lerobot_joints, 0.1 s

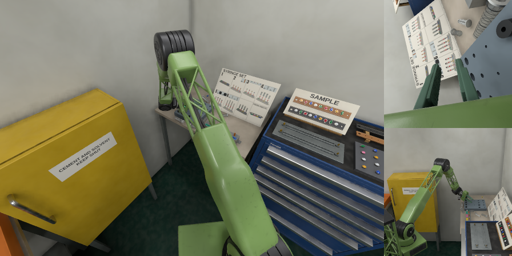R joints -20 55 97 -72 81 57, 891 56 105, 13 -95 -28, -12 27 -96, 29. Torso joints 616. Base. Head -5 44. Camera 22 188 741, 72 -6 -69, -9 -100 0
{"j1.pos": -19.6, "j2.pos": 54.8, "j3.pos": 97.0, "j4.pos": -71.8, "j5.pos": 81.1, "j6.pos": 57.2, "grip.pos": 28, "t1.pos": 616.3, "forward.pos": 0.0, "left.pos": 0.0, "turn_left.pos": 0.0, "pan.pos": -5.2, "tilt.pos": 44.0}

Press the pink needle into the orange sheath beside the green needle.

{"j1.pos": -19.1, "j2.pos": 55.7, "j3.pos": 91.3, "j4.pos": -65.8, "j5.pos": 81.0, "j6.pos": 66.3, "grip.pos": 28, "t1.pos": 616.3, "forward.pos": -0.1, "left.pos": 0.1, "turn_left.pos": 0.0, "pan.pos": -5.2, "tilt.pos": 44.0}
